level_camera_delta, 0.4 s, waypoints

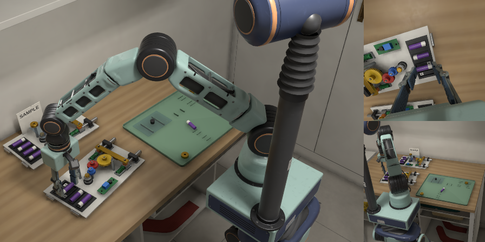R -363 1012 896, -6 100 5, -56 0 -83, 49. Base. Camera 1068, 0 64 77, 100 0 0

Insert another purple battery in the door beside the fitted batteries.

R502508500500500500491 B500500500
